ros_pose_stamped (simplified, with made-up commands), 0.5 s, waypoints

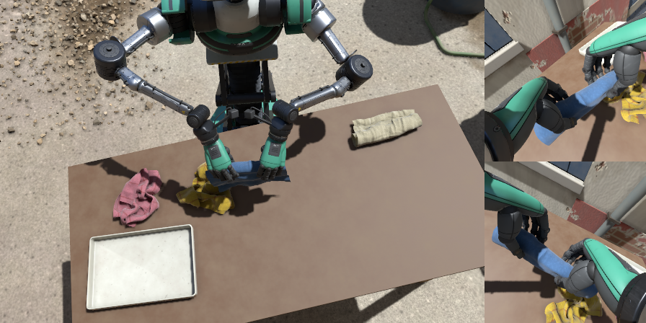R 567 -46 973, 0 27 -96, 98 17 5, 32, tips 17 20 125, 21 68 126, 4 66 126, -12 62 122, -27 61 110. L 572 46 974, -1 -25 -97, -98 18 -4, 37, tips 16 -15 125, 20 -68 126, 4 -66 126, -12 -63 122, -28 -60 109. Base. Camera 1091 44 2154, -42 -5 -91, 4 100 -7
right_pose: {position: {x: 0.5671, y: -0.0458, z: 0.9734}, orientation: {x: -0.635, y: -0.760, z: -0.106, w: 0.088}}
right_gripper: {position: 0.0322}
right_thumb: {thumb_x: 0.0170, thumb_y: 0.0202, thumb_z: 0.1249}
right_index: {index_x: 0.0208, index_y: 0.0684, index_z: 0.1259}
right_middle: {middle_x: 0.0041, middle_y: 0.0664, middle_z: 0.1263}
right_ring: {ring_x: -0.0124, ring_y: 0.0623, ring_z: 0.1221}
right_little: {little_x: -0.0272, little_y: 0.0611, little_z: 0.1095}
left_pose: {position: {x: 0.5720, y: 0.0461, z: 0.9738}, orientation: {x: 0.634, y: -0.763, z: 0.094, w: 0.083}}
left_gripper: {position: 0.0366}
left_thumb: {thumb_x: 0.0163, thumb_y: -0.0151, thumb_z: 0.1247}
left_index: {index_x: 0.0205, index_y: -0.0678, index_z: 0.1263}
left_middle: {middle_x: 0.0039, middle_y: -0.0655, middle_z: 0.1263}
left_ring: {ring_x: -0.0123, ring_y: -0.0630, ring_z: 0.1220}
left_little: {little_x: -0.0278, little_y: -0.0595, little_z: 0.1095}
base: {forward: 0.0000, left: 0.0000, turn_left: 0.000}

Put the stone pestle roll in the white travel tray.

right_pose: {position: {x: 0.5667, y: -0.0465, z: 0.9738}, orientation: {x: -0.637, y: -0.759, z: -0.102, w: 0.090}}
right_gripper: {position: 0.0172}
right_thumb: {thumb_x: 0.0178, thumb_y: 0.0500, thumb_z: 0.1159}
right_index: {index_x: 0.0201, index_y: 0.0542, index_z: 0.1218}
right_middle: {middle_x: 0.0043, middle_y: 0.0572, middle_z: 0.1230}
right_ring: {ring_x: -0.0120, ring_y: 0.0576, ring_z: 0.1205}
right_little: {little_x: -0.0272, little_y: 0.0610, little_z: 0.1095}
left_pose: {position: {x: 0.5716, y: 0.0464, z: 0.9746}, orientation: {x: 0.635, y: -0.762, z: 0.090, w: 0.085}}
left_gripper: {position: 0.0221}
left_thumb: {thumb_x: 0.0173, thumb_y: -0.0470, thumb_z: 0.1168}
left_index: {index_x: 0.0201, index_y: -0.0507, index_z: 0.1211}
left_middle: {middle_x: 0.0044, middle_y: -0.0564, middle_z: 0.1229}
left_ring: {ring_x: -0.0122, ring_y: -0.0581, ring_z: 0.1206}
left_little: {little_x: -0.0278, little_y: -0.0609, little_z: 0.1095}
base: {forward: 0.0042, left: -0.0223, turn_left: 0.004}
